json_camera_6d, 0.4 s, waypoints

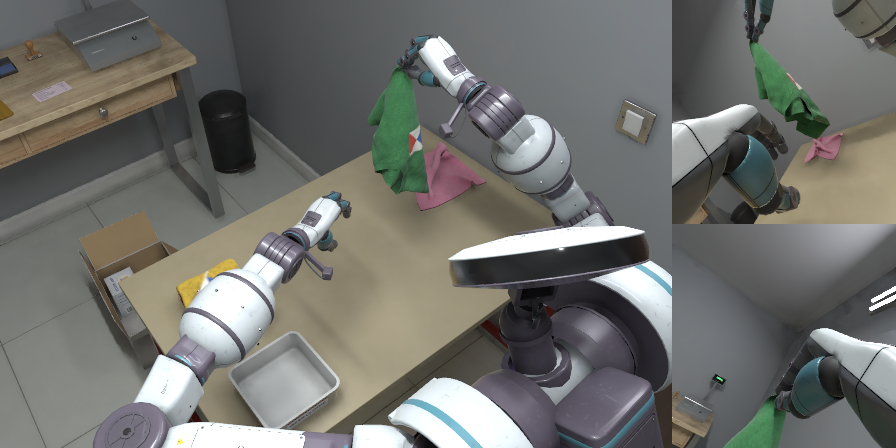R 153 -349 1355, -48 -19 86, -30 -88 -36, 0, tips 20 46 154, 27 63 155, 6 59 153. L 3 9 1471, 29 20 94, -31 94 -11, 56, tips 21 -20 153, 30 -96 155, 6 -96 155. Base. Camera 1307, -5 -71 -70
{"right": {"position": [0.153, -0.349, 1.355], "rotation": [-0.824, 0.432, -0.366, -0.301, -0.882, -0.362], "gripper": 0.000, "thumb": [0.020, 0.046, 0.154], "index": [0.027, 0.063, 0.155], "middle": [0.006, 0.059, 0.153]}, "left": {"position": [0.003, 0.009, 1.471], "rotation": [0.904, 0.261, -0.338, -0.312, 0.944, -0.106], "gripper": 0.056, "thumb": [0.021, -0.020, 0.153], "index": [0.030, -0.096, 0.155], "middle": [0.006, -0.096, 0.155]}, "base": [0.000, 0.000, 0.000]}

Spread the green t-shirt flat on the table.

{"right": {"position": [0.153, -0.349, 1.355], "rotation": [-0.824, 0.431, -0.366, -0.300, -0.882, -0.363], "gripper": 0.000, "thumb": [0.025, 0.077, 0.142], "index": [0.029, 0.043, 0.147], "middle": [0.007, 0.052, 0.150]}, "left": {"position": [0.003, 0.009, 1.471], "rotation": [0.904, 0.261, -0.338, -0.312, 0.944, -0.106], "gripper": 0.056, "thumb": [0.021, -0.020, 0.153], "index": [0.030, -0.096, 0.155], "middle": [0.006, -0.096, 0.155]}, "base": [0.000, 0.000, 0.000]}
